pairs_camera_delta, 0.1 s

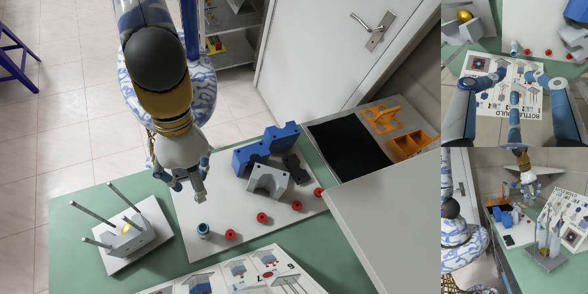R -55 76 460, 10 73 68, 99 -5 -9, 40, tips 0 -29 147, 24 14 147, -24 14 147. Base. Camera 1535, 3 -50 -87

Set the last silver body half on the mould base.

position x=+53 y=-16 z=+35 rotation rx=-1.8 ry=-13.9 rz=-13.5 grip=+1 thumb thumb_x=+0 thumb_y=+0 thumb_z=+0 index index_x=+1 index_y=+1 index_z=+0 middle middle_x=-1 middle_y=+0 middle_z=+0 | base forward=+0 left=+0 turn_left=+0.0
